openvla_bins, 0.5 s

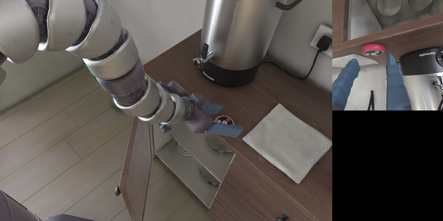R 168 -1 874, 66 1 75, -54 -69 49, 83. Camera 1553, 1 -58 -82

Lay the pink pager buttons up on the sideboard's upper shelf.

131 138 140 128 128 127 180
